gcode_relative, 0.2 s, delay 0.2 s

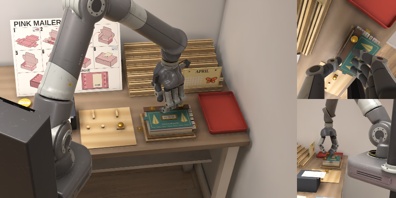R 563 -176 106, -1 1 -100, -49 -87 0, 28, tips 0 -26 176, 30 24 178, 0 24 178, -30 24 178. Base. Camera -728 -589 1363, 69 26 -68, 40 -91 6

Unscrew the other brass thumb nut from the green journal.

G91 G1 X16.2 Y-18.3 Z-3.2 A0.1 B0.1 C-20.4 S27.0
